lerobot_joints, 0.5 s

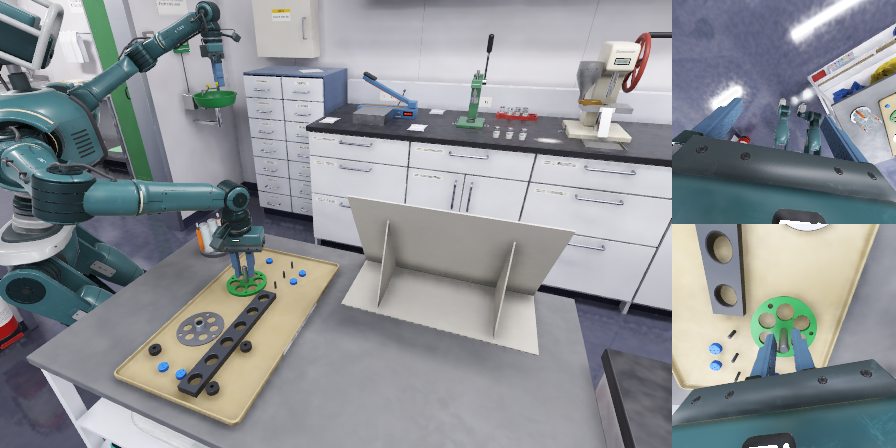R joints 91 69 -108 91 -90 73 -43, 453 -423 42, 0 0 -100, -91 42 0, 22. L joints 119 30 -90 59 -74 115 -147, 531 233 405, 0 0 -100, 0 -100 0, 110. Torso joints 370. Base. Camera 388 -1202 592, 33 81 -49, 92 -38 -2
{"right_j1.pos": 90.6, "right_j2.pos": 68.7, "right_j3.pos": -108.0, "right_j4.pos": 90.5, "right_j5.pos": -90.0, "right_j6.pos": 72.7, "right_j7.pos": -43.4, "right_grip.pos": 20, "left_j1.pos": 119.2, "left_j2.pos": 29.5, "left_j3.pos": -90.2, "left_j4.pos": 59.3, "left_j5.pos": -74.4, "left_j6.pos": 114.9, "left_j7.pos": -146.8, "left_grip.pos": 100, "t1.pos": 369.9, "forward.pos": 0.0, "left.pos": 0.0, "turn_left.pos": 0.0}

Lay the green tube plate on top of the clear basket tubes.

{"right_j1.pos": 90.7, "right_j2.pos": 68.8, "right_j3.pos": -107.9, "right_j4.pos": 90.6, "right_j5.pos": -89.9, "right_j6.pos": 72.8, "right_j7.pos": -43.4, "right_grip.pos": 0, "left_j1.pos": 119.2, "left_j2.pos": 29.5, "left_j3.pos": -90.2, "left_j4.pos": 59.2, "left_j5.pos": -74.4, "left_j6.pos": 114.9, "left_j7.pos": -146.8, "left_grip.pos": 100, "t1.pos": 369.9, "forward.pos": 0.1, "left.pos": 0.1, "turn_left.pos": 0.0}
